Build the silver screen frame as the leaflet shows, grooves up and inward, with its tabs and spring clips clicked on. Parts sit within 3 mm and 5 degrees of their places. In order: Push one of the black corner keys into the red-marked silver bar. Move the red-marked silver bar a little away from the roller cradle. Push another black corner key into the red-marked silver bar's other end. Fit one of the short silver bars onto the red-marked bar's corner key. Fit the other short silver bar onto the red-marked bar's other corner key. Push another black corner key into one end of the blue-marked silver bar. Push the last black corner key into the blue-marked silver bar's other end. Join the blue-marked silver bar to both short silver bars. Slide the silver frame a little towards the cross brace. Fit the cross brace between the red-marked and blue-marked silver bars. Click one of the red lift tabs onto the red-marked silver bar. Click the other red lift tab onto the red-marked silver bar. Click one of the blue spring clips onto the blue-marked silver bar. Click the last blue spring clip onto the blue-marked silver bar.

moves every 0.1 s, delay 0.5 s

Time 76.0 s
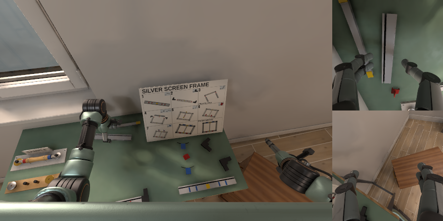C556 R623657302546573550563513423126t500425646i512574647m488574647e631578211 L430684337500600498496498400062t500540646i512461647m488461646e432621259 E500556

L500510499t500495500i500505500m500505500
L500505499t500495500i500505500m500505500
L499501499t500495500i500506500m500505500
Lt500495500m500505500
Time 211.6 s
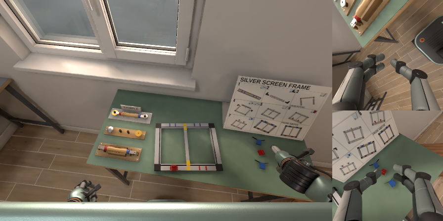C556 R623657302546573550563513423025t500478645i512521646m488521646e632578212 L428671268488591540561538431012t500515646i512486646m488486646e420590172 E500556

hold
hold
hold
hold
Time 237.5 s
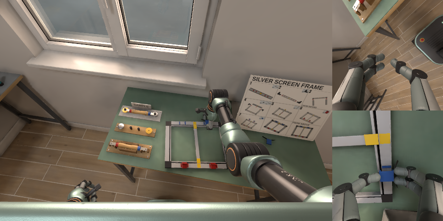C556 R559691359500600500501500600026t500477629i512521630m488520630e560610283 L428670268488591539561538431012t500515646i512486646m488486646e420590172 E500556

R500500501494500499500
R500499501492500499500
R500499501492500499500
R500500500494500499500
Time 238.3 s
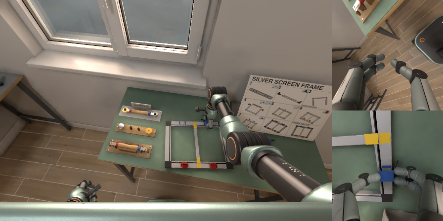C556 R560692359502600491501509600026t500477629i512521630m488520630e560605289 L428670268488591539561538431012t500515646i512486646m488486646e420590172 E500556

hold
R501500499
hold
hold
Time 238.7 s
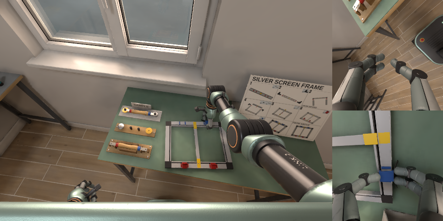C556 R559693359502599487501513599026t500477629i512521630m488520630e560599295 L428670268488591539561538431012t500515646i512486646m488486646e420590171 E500556

R500499499
Ri500495499m500495498
Rt500502499i500498499m500498499
Rt500499500i500500499m500501500
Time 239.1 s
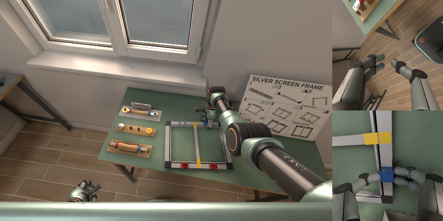C556 R560693359502599488501512599026t500477629i512521630m488520630e560600294 L428670268488591539561538431012t500515646i512486646m488486646e420590172 E500556

Rt500498500i500502500m500502500
Rt500497500i500503500m500503500
Rt500497500i500504500m500503500
Ri500503500
Rt500499500m500503500
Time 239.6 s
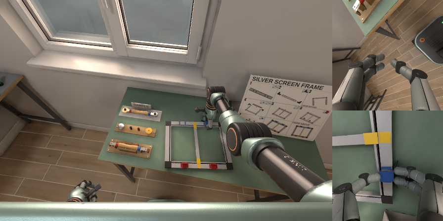C556 R560693359502599488501512599026t500477629i512521630m488520630e560600294 L428670268488591539561538431012t500515646i512486646m488486646e420590172 E500556

hold
hold
hold
R500497499
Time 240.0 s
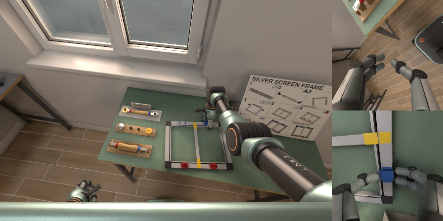C556 R560693359502599488501512599032t500474629i512523630m488523630e560600294 L428670268488591539561538431012t500515646i512486646m488486646e420590172 E500556

R500495499
R500494499502500500500
R501493499504500501500
R501494497506500501500
R501496497508500501500
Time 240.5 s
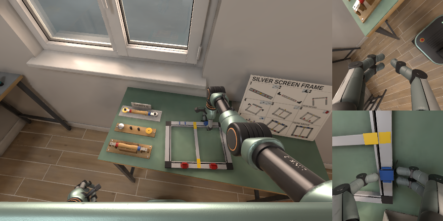C556 R560693359502599488501512599035t500473629i512525630m488525630e560600294 L428670268488591539561538431012t500515646i512486646m488486646e420590172 E500556

R501498497507500501500
R501498499504500501500
R501499500
hold
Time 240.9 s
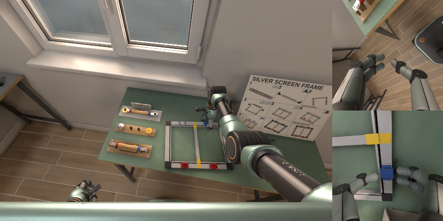C556 R560691359502600494501506600035t500473629i512525630m488525630e560607287 L428670268488591539561538431012t500515646i512486646m488486646e420590171 E500556

R500499499
hold
hold
hold
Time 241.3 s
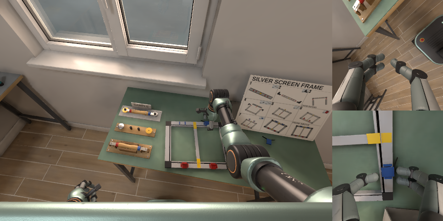C556 R560690359500600500501500600035t500473629i512525630m488525630e561611282 L428670268488591539561538431012t500515646i512486646m488486646e420590172 E500556

Rt500502500m500499500
Rt500507500i500496500m500495500
hold
Rt500504500i500496500m500495500
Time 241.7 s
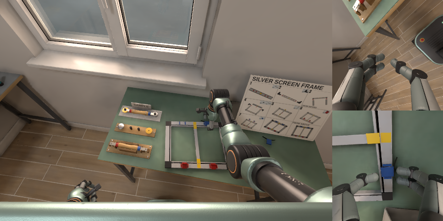C556 R560690358500600500501500600035t500473629i512525630m488525630e561611281 L428670268488591539561538431012t500515646i512486646m488486646e420590172 E500556

R500499499t500502500i500496500m500495500
Ri500496500m500495500
Rt500502500i500496500m500495500
Rt500503500i500496500m500495500
Rt500503500i500496500m500495500
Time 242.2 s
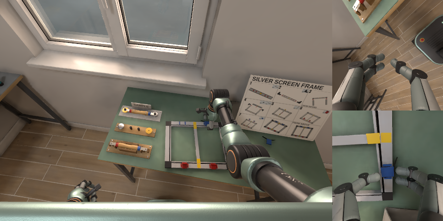C556 R560690358500600500501500600026t500479629i512522630m488522630e561611281 L428670268488591539561538431012t500515646i512486646m488486646e420590172 E500556

Rt500503500i500496500m500495500
Rt500504500i500496500m500495500
Rt500504500i500496500m500495500
Rt500504500i500496500m500495500
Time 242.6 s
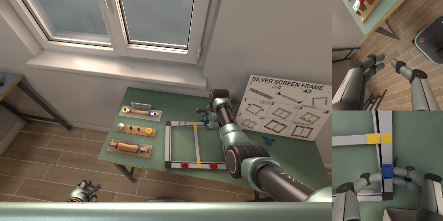C556 R560690358500600500501500600020t500480629i512518630m488517630e560611282 L428670268488591539561538431012t500515646i512486646m488486646e420590172 E500556

Rt500504500i500496501m500495500
Rt500504500i500496501m500495500
Rt500504500i500496500m500497500
Rt500504500i500495500
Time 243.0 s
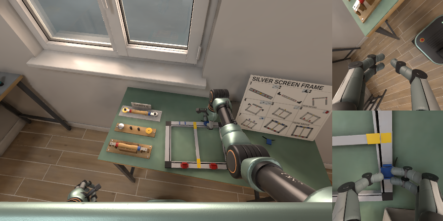C556 R560690358500600500501500600012t500484629i512514630m488511630e560611282 L428670268488591539561538431012t500515646i512486646m488486646e420590172 E500556

Rt500504500i500495500
Rt500502500i500499500
Rt500501499i500499499m500498499
Rt500503497i500497498m500496498
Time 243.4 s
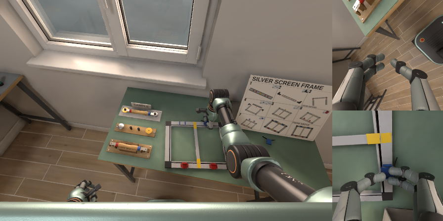C556 R560690358500600500501500600001t500489630i512509631m488505631e560611282 L428670268488591539561538431012t500515646i512486646m488486646e420590172 E500556

Rt500506496i500495497m500495497
Rt500505497
R500500499t500502499i500498499m500498499
R500501499t500499501i500501501m500500501
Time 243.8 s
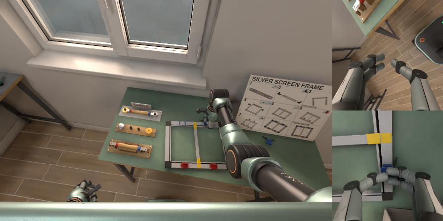C556 R560690358500600500501500600000t500493629i512505630m488504630e560611282 L428670268488591539561538431012t500515646i512486646m488486646e420590172 E500556

R500502499
R500503499
R500504499
R500504499
R500504499
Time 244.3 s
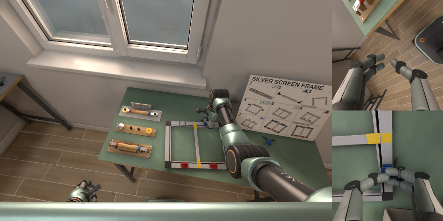C556 R560691358500600500501500600000t500495628i512503629m488502629e560611282 L428670268488591539561538431012t500515646i512486646m488486646e420590172 E500556

R500506498t500503498i500498499m500498499
R500508498t500505497i500496498m500497498
R501510498
R501511497
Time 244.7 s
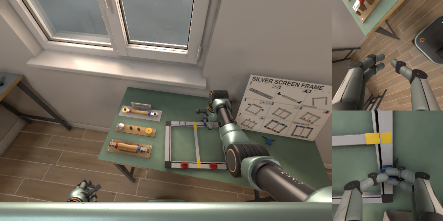C556 R560692359500600500501500600000t500493629i512504630m488502630e560611282 L428670268488591539561538431012t500515646i512486646m488486646e420590172 E500556

R501512496i500498500
R500513496
hold
R500513496
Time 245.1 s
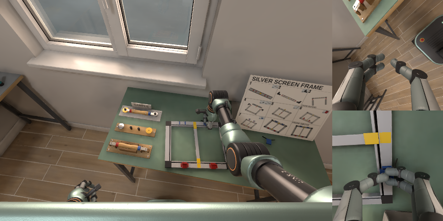C556 R560693360500600501501499600000t500494627i512502628m488501628e561610284 L428671268488591540561538431012t500515646i512486646m488486646e420590172 E500556

hold
hold
R501511496
R501509496
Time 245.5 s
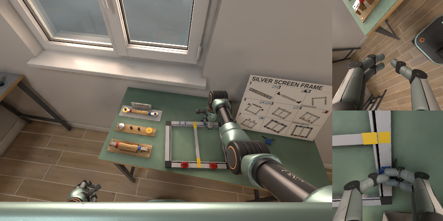C556 R560693360500600501501499600000t500495626i512502627m488501627e561610285 L428671269488591540561538431012t500515646i512486646m488486646e420590173 E500556

R500507496
R500504496
R500502496
R500500496
R500499497
R500498497
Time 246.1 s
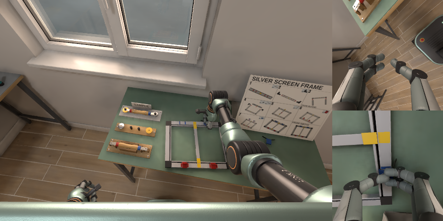C556 R560693360500600501501499600000t500495626i512502627m488501627e561610284 L428671269488591540561538431012t500515646i512486646m488486646e420590172 E500556

hold
R501497498
hold
hold
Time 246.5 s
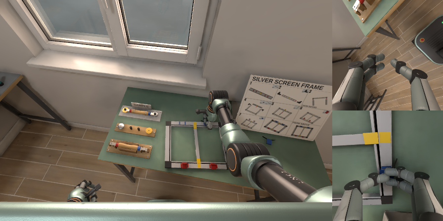C556 R560693359500600500501500600000t500495627i512502629m488501629e560610283 L428670268488591539561538431012t500515646i512486646m488486646e420590172 E500556

R500499500
hold
R500498499
R500493499t500497500i500504500m500504500
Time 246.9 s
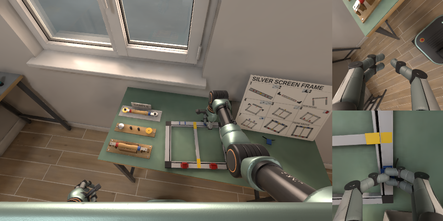C556 R560692358500600500501500600000t500495627i512502629m488502629e561611282 L428670268488591539561538431012t500515646i512486646m488486646e420590172 E500556

R502487498502500500500t500486503i500516502m500517502
R511485495508501499500t500478502i500520501m500519501
R521486490513503497500t500480501i500521501m500522501
R528487487517504496500t500487500
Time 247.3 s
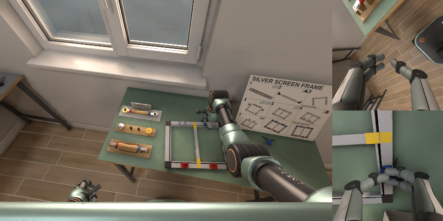C556 R560692358500600500501500600000t500495627i512502629m488502629e560611282 L428670268488591539561538431012t500515646i512486646m488486646e420590172 E500556

R538489484522504496500
R547491481524505496500
R552493480522506497500
R553495481518506498500
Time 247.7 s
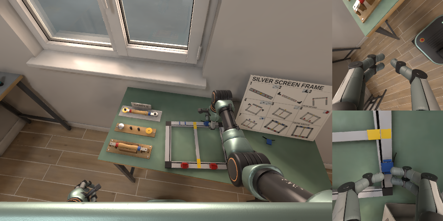C556 R564686357502599510503490599025t500477630i512520630m488519630e563617271 L428670268488591539561538431012t500515646i512486646m488486646e420590171 E500556

R553497482512506500500
R553498482506506501500
R552500483500505503500
R552502483496505504500
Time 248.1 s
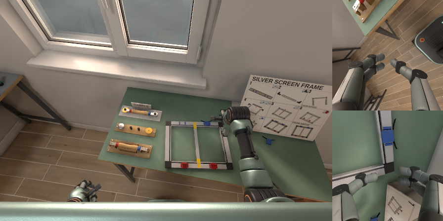C556 R580682352509592538508462592039t500471629i512527630m488527630e571623253 L428670268488591539561538431012t500515646i512486646m488486646e420590172 E500556

R552504484490506506500
R553505485484506507500
R551506487480506507500
R547507487477505507500
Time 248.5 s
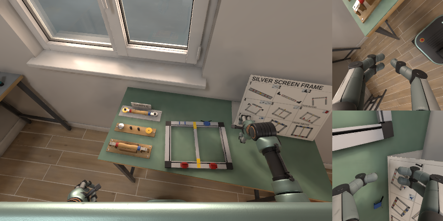C556 R606681343512586549517449585039t500471629i512527630m488528630e596618236 L427670268488591540561538431012t500515646i512486646m488486646e420590172 E500556

R534506490480504505500
R520505494487503503500
R510505496493501502500
R502504498
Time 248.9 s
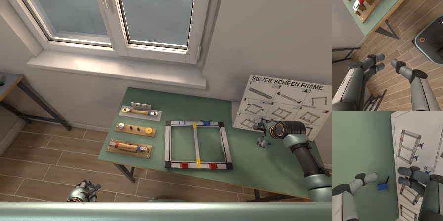C556 R628684337507595529528470591039t500471629i512527630m488528630e610609244 L427670268488591540561538431012t500515646i512486646m488486646e419590172 E500556

R499502498
R500500499
R500500499
hold
